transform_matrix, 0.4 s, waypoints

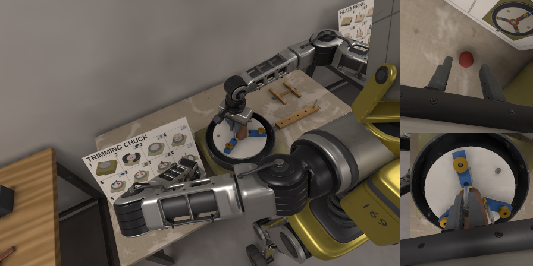R 376 125 238, 0 0 -100, 87 50 0, 9. L 299 356 45, 0 0 -100, 27 -96 0, 46. Base. Camera -45 385 895, 57 -16 -80, -42 -90 -12
right matrix: -0.501 0.866 0.005 0.376 0.866 0.501 0.000 0.125 -0.002 0.004 -1.000 0.238; gripper: 0.009
left matrix: 0.964 0.266 0.004 0.299 0.266 -0.964 0.000 0.356 0.004 0.001 -1.000 0.045; gripper: 0.046
base: 0.000 0.000 0.000

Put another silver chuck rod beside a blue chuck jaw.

right matrix: -0.500 0.866 0.005 0.375 0.866 0.500 0.000 0.125 -0.002 0.004 -1.000 0.236; gripper: 0.000
left matrix: 0.964 0.266 0.004 0.298 0.266 -0.964 0.000 0.356 0.004 0.001 -1.000 0.045
